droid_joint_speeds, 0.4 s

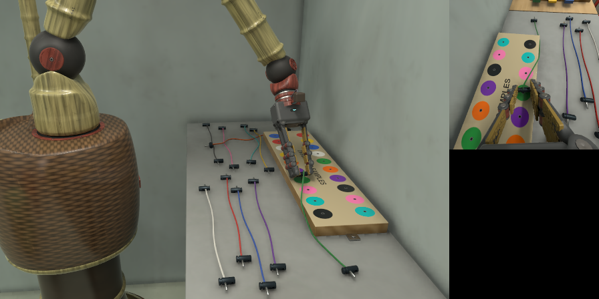R joints 13 23 41 82 -55 45 -52, 576 -292 58, -7 -58 -81, -99 12 0, 29. Torso joints 204. Base. Camera 56 -1056 475, 35 86 -37, 93 -37 0

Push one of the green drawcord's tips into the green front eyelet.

[0.37, 0.09, -0.36, 0.11, 1.28, -0.30, -1.39, 0.80, 0.000, 0.000, 0.000, 0.000]
